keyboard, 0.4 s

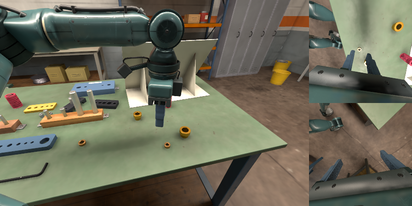R 442 148 169, 0 100 -1, 34 1 94, 110. L 16 228 278, -2 100 0, 15 0 99, 34. Base. Head 14 33. Camera 346, 0 55 84, 100 0 0

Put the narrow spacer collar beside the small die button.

L> d15 f73 s5 e1
